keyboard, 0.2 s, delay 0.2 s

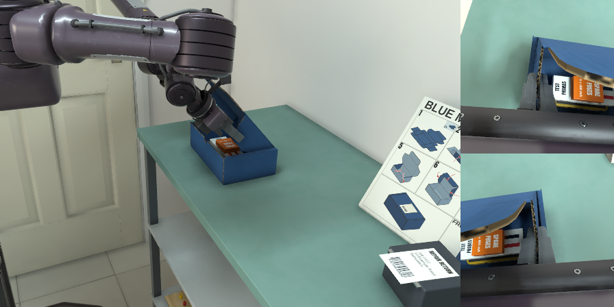R 37 490 1033, 66 69 30, 38 3 -92, 2. L -53 489 1228, 65 69 31, 45 -3 -89, 2. Base. Camera 1470, 2 46 89, 100 -4 0

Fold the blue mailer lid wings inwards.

R> x2 L> z26
